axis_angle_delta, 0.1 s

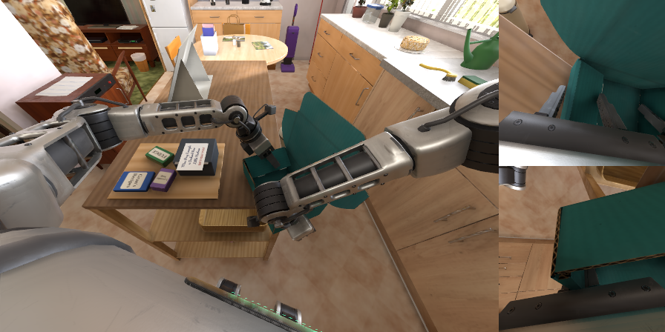R 329 -53 860, 35 -41 -84, 75 66 -1, 9. L 483 78 903, 22 -48 -85, -75 -64 16, 60. Base. Head 19 50. Camera 111 25 1306, 60 21 -77, 33 -95 0

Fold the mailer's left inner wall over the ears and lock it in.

right position: 0.1 0.0 -0.3; rotation: -0.96 -0.29 -0.04 1.0; gripper: 0.4
left position: 1.3 0.5 -2.3; rotation: 0.35 -0.94 0.02 11.2; gripper: 6.0
base: 0.0 0.0 0.0
head: 0.1 0.0
